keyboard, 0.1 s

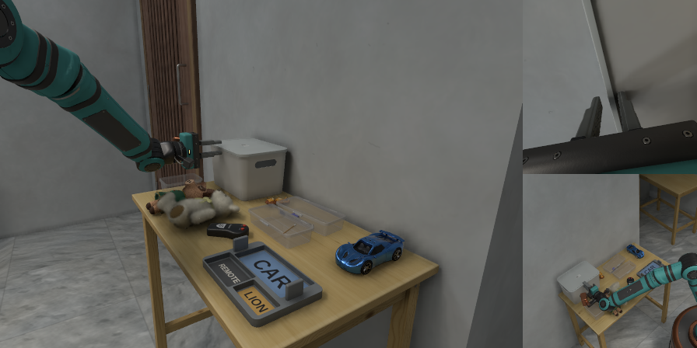R -145 213 1048, 84 0 54, 0 100 0, 26. Base. Camera 370, 0 28 96, 100 -1 0

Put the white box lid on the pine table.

-
